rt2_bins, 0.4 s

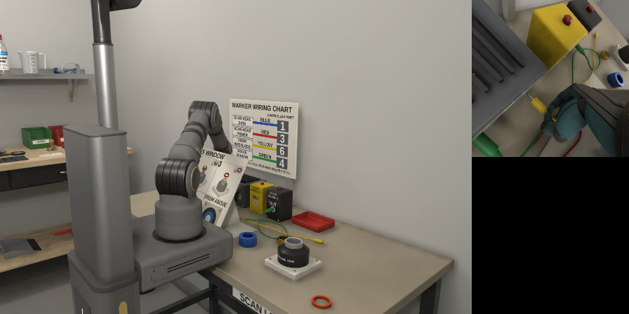R 464 285 41, 3 44 -90, 2 -90 -44, 0, tips 14 32 91, 16 44 92, 6 37 53. Base. Camera -445 -854 531, 62 75 -21, 77 -64 0

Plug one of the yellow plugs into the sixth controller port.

0 136 128 127 128 128 128 254 128 128 128 128 128 128 128 128 128 128 128 128
